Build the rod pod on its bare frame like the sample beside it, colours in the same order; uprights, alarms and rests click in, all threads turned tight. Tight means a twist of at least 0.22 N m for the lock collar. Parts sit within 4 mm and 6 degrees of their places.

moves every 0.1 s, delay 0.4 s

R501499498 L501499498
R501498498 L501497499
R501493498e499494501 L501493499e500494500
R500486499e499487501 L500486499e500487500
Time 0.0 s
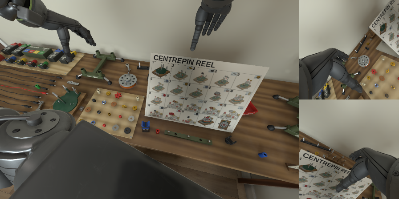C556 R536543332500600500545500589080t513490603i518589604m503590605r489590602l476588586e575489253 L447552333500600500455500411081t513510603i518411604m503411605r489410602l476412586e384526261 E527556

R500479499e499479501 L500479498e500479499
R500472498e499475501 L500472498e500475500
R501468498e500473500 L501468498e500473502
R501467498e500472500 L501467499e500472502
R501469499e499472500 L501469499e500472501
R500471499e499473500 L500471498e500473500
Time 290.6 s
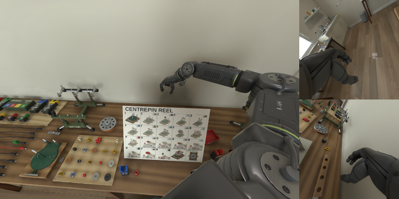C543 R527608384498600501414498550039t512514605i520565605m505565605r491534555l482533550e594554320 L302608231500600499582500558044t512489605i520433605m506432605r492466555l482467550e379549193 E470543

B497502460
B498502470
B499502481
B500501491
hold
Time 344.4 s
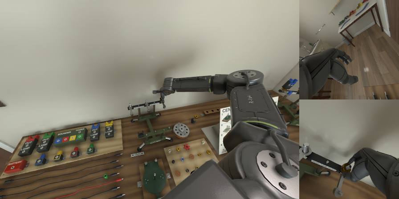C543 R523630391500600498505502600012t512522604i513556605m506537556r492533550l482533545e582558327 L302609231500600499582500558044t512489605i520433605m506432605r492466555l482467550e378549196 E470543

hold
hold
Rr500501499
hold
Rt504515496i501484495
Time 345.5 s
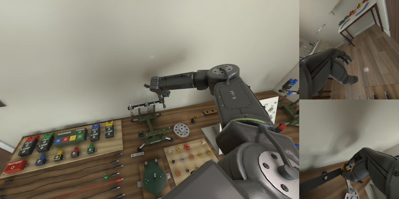C543 R523630391500600500561500580013t512521604i512556605m506538553r492536547l482535543e567556333 L302609231500600499582500558044t512489605i520433605m506432605r492466555l482467550e378549196 E470543

R503499498500431501500
R503500498500432501500t500498500i500503500m500499502r500500502l500500501
R502499499500436501500i499501500m500499506r500499505l501498502
R501499501501441501500t501500500m500498506l501498504e510507493
R501498502501446502500m500500505l500499503
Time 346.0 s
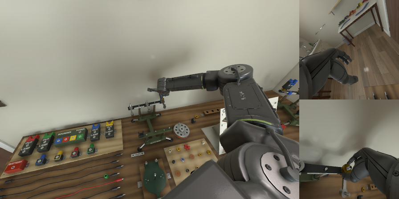C543 R522630391501600499516501599017t512519604i514560606m506538553r492535547l482535543e577554330 L302609231501600499582500558044t512489605i520433605m506432605r492466555l482467550e379549197 E470543

R501498502501448502500m500500503r500500502
R502497501501446502500m500501503r500500502l500500501
R501498500501440502500l500500501
R499498499500442503500r500500502l500500501
R498498498500459503500l500500501
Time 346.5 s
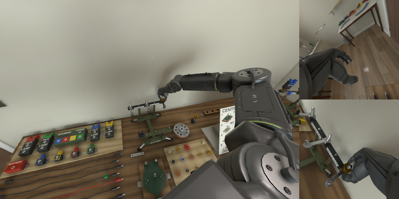C543 R523631391502600498433503574019t512517604i513562606m506536559r492534552l482533546e585555325 L302609231501600499582500558044t512489605i520433605m506432605r492466555l482467550e378549197 E470543

Rl501500502
R500499498
hold
Rl500500501
Rt500501501i499497500
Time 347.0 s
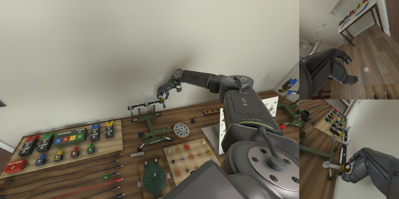C543 R523630391501600499400501508020t513517604i513562606m506537562r492534555l482533548e577564329 L302608231500600499582500558044t512489605i520433605m506432605r492466555l482467550e378549196 E470543

Rt500504501i500494500
R500500499500501500500t500505500i500494500
R501500499t500506500i500494500
R501500499501503500500i500498499
R502500499501518500500t501507498i501492498e512491496
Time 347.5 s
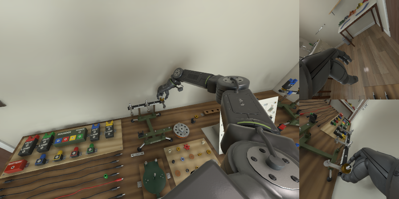C543 R523630391500600500400500502020t513517604i513561606m506537562r492534555l482533550e576564330 L302608231500600499582500558044t512489605i520433605m506432605r492466555l482467550e378549197 E470543

R502500499501538499500t501514496i502485495m500500497r500500498l500500498
R502500499500551499500t502519494i503481494
R501499498500554501500r500500497l501500498
R501499498501552502500m500500497l501500498
R500499498501550502500r500500498
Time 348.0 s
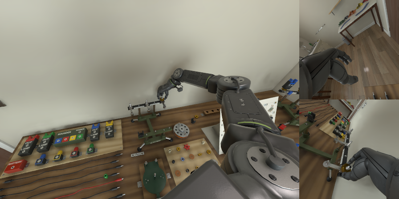C543 R522630391500600500400500507013t512521605i513557606m506537562r492534555l482533550e578564329 L302608231500600499582500558044t512489605i520433605m506432605r492466555l482467550e378549196 E470543

R500499498500552501500m500500497r500500498l500500498e500494500 Le500499502
R500499499501556501500
R500499500501562500500t506517495m500500498r500500498l500500498
R501498500502565500500e475505514
R500499499502567500500m500500498r500501498l500501498
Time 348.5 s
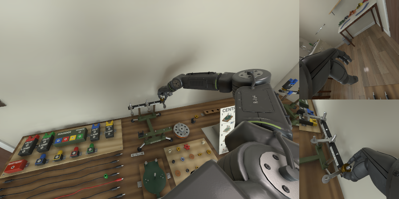C543 R523630391501600500429501571012t511522604i514556605m506537557r492534552l483533547e586555325 L302608231500600499582500558044t512489605i520433605m506432605r492466555l482467550e378549197 E470543

R500499499502567500500e454500522
R500499499501556499500
R500498499501536499500
Rm500501499r499501499l500501499
hold
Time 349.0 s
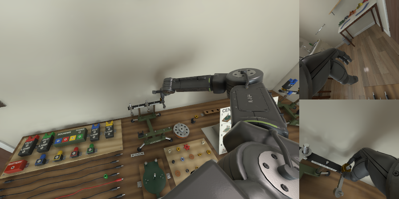C543 R523630391500600499506501600012t512522604i514556606m506537554r492534549l482533544e580556328 L302609231500600499582500558044t512489605i520433605m506432605r492466555l482467550e378549196 E470543

R502499498499502499500
hold
hold
Rt503513497i501486496r500501500
R501499499500496500500t501504499i500495499
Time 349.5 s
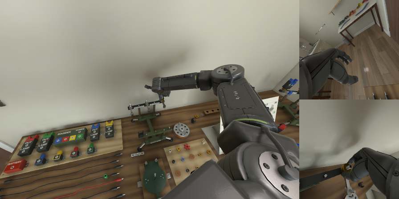C543 R523630391500600501553499585012t512522604i514556606m506538553r492535548l482535543e570556332 L302608231500600499582500558044t512489605i520433605m506432605r492466555l482467550e379549196 E470543

R501499499500478500500t500499500i500501500r500499500
R501499499500457500500t500499500i501501500r500499500
R501499499499442500500t500498500i501501500e536496485
R502499499500435500500t500498500i501502500
R502499499500435501500t500496500i500504500m500500501r500500501l500500501
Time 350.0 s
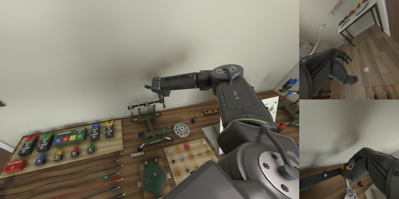C543 R523630391501600500553499585013t513522604i513557606m506538553r491536547l482535543e570556333 L302608231501600499582500558044t512489605i520433605m506432605r492466555l482467550e379549196 E470543

R502500498500436501500m500499505l500499501
R502500499500441501500t500498500i499502500r500499505l500498504
R501498501501446501500m500500505r500499504l500499503
R501498502501449502500m499500505l501498503
R501498502501449502500r500500502l501499502
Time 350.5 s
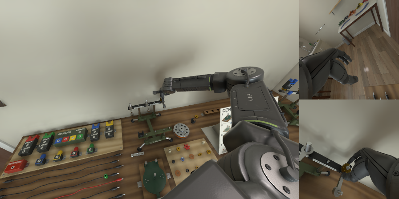C543 R522630391501600499482501598018t513518605i514561606m506538553r492535548l482535543e583555327 L302608231501600499582500558044t512489605i520433605m506432605r492466555l482467550e378549197 E470543

R501498501500445502500m500499503l501499502
R500498500500440502500m500500501r500500502
R498498498500452502500m500500501r500500502l500500501
R498498498501470503500l500500501
Rr500500501
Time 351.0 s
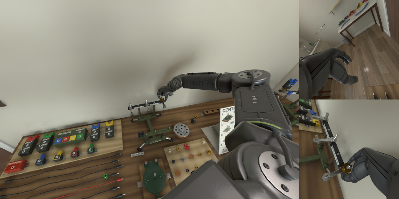C543 R523630391502600499418502557021t513516604i513563606m505537561r492534552l482532547e585557326 L302609231501600499582500558044t512489605i520433605m506432605r492466555l482467550e378549197 E470543

R501499498
Rl500501501
hold
Rt500505500i500494499
R501500500500501499500i500493499
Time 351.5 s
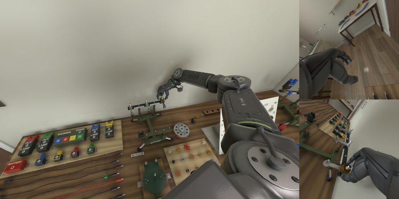C543 R523630391500600500400500503020t513516604i513563606m505537562r492534555l482532549e577564329 L302609231501600499582500558044t512489605i520433605m506432605r492466555l482467550e379549196 E470543

Rt500505500
R501500499500502499500t500504500i500498500
R501500499500510499500t500504499i500496499
R502500499500530499500t501511497i501489497m500500498r500501498l500500498
R502500499500547499500t501517495i502483495m500500497r500500497l501500498e525483489
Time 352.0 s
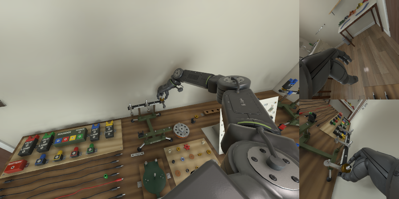C543 R523630391500600500400500503015t513520605i513559605m505537562r492534555l482533550e577564329 L302608231500600499582500558044t512489605i520433605m506432605r492466555l482467550e378549196 E470543

R502500499500555500500t502517495i502483495l501500498
R501499498501554501500i502482495m500500497r500500498l501500498
R500499498501551502500r500500498
R500499498501550502500m500500497r500500498l500500498e502492499 Le500499502
R500500499501555501500r500500498l500500498
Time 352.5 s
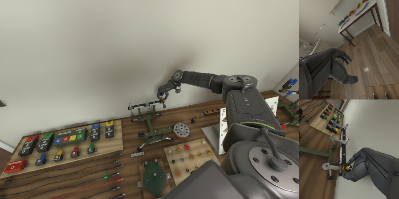C543 R523630391503600500404503529012t512522604i513557605m505537560r492534553l482533549e582561327 L302609231501600499582500558044t512489605i520433605m506432605r492466555l482467550e379549196 E470543

R501499500502561500500
R501499500502567500500t504516495i503482494m500500498r500500498l500500498
R501499500502570500500e464504519
R501499500502571500500
R501499499502569499500m500501498r500501499l500501499e446496523
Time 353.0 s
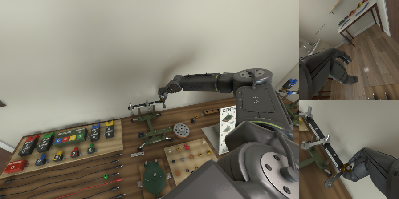C543 R523631390501600498449502586011t511523604i512557605m505537556r492534550l482533546e586555325 L302609231500600499582500558044t512489605i520433605m506432605r492466555l482467550e378549196 E470543

R501499499501551499500
hold
R501499499500512499500
Rr499501499l500501499
hold
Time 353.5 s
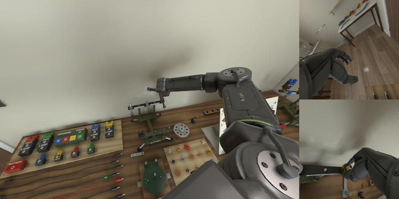C543 R523630391499600500541501591012t512522604i512557605m505537554r492534548l482533544e573557332 L302609231500600499582500558044t512489605i520433605m506432605r492466555l482467550e378549197 E470543

R501499499
Rt502512497i502488497
R501499499500499500500t500503499i500496499
R501499499500494500500t500499500i500501500
R501499499499475500500t500499500i500501500e516495495
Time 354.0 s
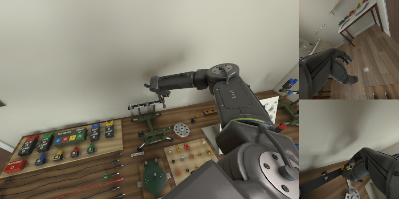C543 R523630391500600500563500578012t513522604i512556605m505538553r491535547l482535543e567555334 L302608231500600499582500558044t512489605i520433605m506432605r492466555l482467550e378549196 E470543

R501499499499454500500t500498500i500502500
R502499499499438500500t500498500i500502500
R502500499500432500500t500497500i500503500e542497482
R503500498500431501500i500501500
R502500499500432501500t500498500i500501500m500499504r500500503l500499503
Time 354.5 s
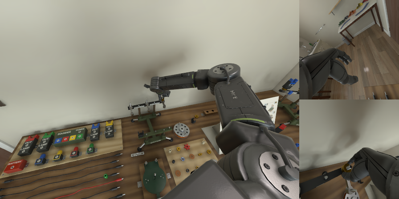C543 R523630391501600500556500583015t513521604i512559605m505538553r491535547l482535543e568555333 L302608231501600499582500558044t512489605i520433605m506432605r492466555l482467550e379549196 E470543

R501499499500438502500m500500505r500499503e516503492
R501498501501445502500m500500505l500499502
R501497502501449502500m500500504r500500502l500500501
R501497502501449501500r500500502l500500501
R501498501500443501500
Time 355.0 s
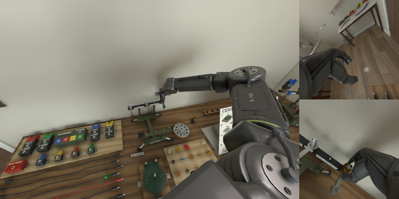C543 R523631390502600498469502595019t512518604i512561605m505537554r491535548l482535543e583554327 L302609231500600499582500558044t512489605i520433605m506432605r492466555l482467550e378549197 E470543

R500499499500438502500m500500502r500500502l501500501
R498498498500449503500l501500501
R498498498500469504500r500500502l500500501
R499498498500487502500m500500501l500500501
R501499498r500500502l500500501
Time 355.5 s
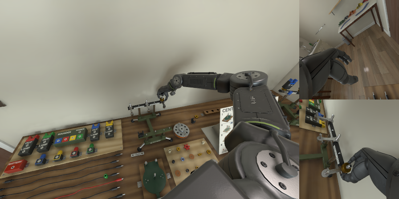C543 R523630391503600499412503547020t512517604i512562605m505537560r491534551l481534546e584559326 L302608231500600499582500558044t512489605i520433605m506432605r492466555l482467550e378549197 E470543

Rm500500501l500500501
Rl500500501
Rt500504500i500495500r500499501l501499502
R501500500500501500500
Rt500504500i500495500
